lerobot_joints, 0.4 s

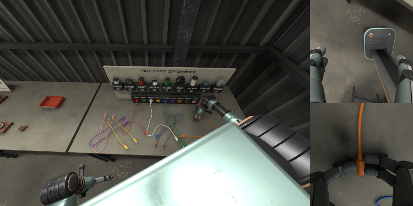R joints -5 44 69 51 -68 -148, 363 -552 2, 4 4 -100, -66 75 0, 9, tips 0 -15 129, 12 11 131, -12 11 130. L joints -33 7 139 7 -105 91, 232 247 132, 0 -1 -100, -9 -100 1, 126, tips 0 75 145, 12 -74 147, -12 -74 147. Torso joints 906. Base. Head -26 53. Camera 117 -33 799, 54 -26 -80, -44 -90 0
{"right_j1.pos": -5.2, "right_j2.pos": 44.2, "right_j3.pos": 68.7, "right_j4.pos": 50.7, "right_j5.pos": -68.1, "right_j6.pos": -148.0, "right_grip.pos": 7, "right_thumb_x.pos": 0.0, "right_thumb_y.pos": -15.2, "right_thumb_z.pos": 129.0, "right_index_x.pos": 11.5, "right_index_y.pos": 11.2, "right_index_z.pos": 130.7, "right_middle_x.pos": -11.5, "right_middle_y.pos": 10.9, "right_middle_z.pos": 130.5, "left_j1.pos": -33.2, "left_j2.pos": 7.2, "left_j3.pos": 138.6, "left_j4.pos": 7.0, "left_j5.pos": -105.2, "left_j6.pos": 90.8, "left_grip.pos": 100, "left_thumb_x.pos": 0.0, "left_thumb_y.pos": 75.1, "left_thumb_z.pos": 145.4, "left_index_x.pos": 11.5, "left_index_y.pos": -74.1, "left_index_z.pos": 146.5, "left_middle_x.pos": -11.5, "left_middle_y.pos": -74.1, "left_middle_z.pos": 146.5, "t1.pos": 905.6, "forward.pos": 0.0, "left.pos": 0.0, "turn_left.pos": 0.0, "pan.pos": -25.8, "tilt.pos": 53.4}

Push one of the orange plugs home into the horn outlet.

{"right_j1.pos": -6.1, "right_j2.pos": 45.4, "right_j3.pos": 70.7, "right_j4.pos": 51.6, "right_j5.pos": -68.8, "right_j6.pos": -146.8, "right_grip.pos": 0, "right_thumb_x.pos": 0.0, "right_thumb_y.pos": 8.7, "right_thumb_z.pos": 111.0, "right_index_x.pos": 11.5, "right_index_y.pos": -9.1, "right_index_z.pos": 116.9, "right_middle_x.pos": -11.5, "right_middle_y.pos": -9.6, "right_middle_z.pos": 116.6, "left_j1.pos": -33.3, "left_j2.pos": 7.2, "left_j3.pos": 138.6, "left_j4.pos": 7.0, "left_j5.pos": -105.2, "left_j6.pos": 90.8, "left_grip.pos": 100, "left_thumb_x.pos": 0.0, "left_thumb_y.pos": 75.2, "left_thumb_z.pos": 145.4, "left_index_x.pos": 11.5, "left_index_y.pos": -74.1, "left_index_z.pos": 146.5, "left_middle_x.pos": -11.5, "left_middle_y.pos": -74.1, "left_middle_z.pos": 146.5, "t1.pos": 905.7, "forward.pos": 0.1, "left.pos": 0.1, "turn_left.pos": 0.0, "pan.pos": -25.8, "tilt.pos": 53.3}
